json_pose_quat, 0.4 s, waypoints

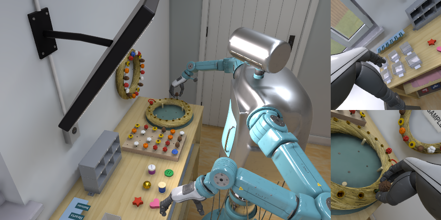R 378 -637 58, 0 -1 -100, 98 20 0, 25, tips 15 27 124, 24 67 125, 7 67 125. L 323 441 273, 0 0 -100, -100 0 0, 96, tips 15 12 123, 21 -106 124, 4 -106 125. Base. Camera 333 990 1026, 6 -83 -56, -100 -7 -1
{"right": {"position": [0.378, -0.637, 0.058], "rotation": [0.002, 0.631, 0.776, -0.002], "gripper": 0.025, "thumb": [0.015, 0.027, 0.124], "index": [0.024, 0.067, 0.125], "middle": [0.007, 0.067, 0.125]}, "left": {"position": [0.323, 0.441, 0.273], "rotation": [0.000, -0.707, 0.707, 0.000], "gripper": 0.096, "thumb": [0.015, 0.012, 0.123], "index": [0.021, -0.106, 0.124], "middle": [0.004, -0.106, 0.125]}, "base": [0.000, 0.000, 0.000]}

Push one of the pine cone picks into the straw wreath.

{"right": {"position": [0.379, -0.638, 0.079], "middle": [0.007, 0.068, 0.125]}, "left": {"position": [0.323, 0.441, 0.272]}}
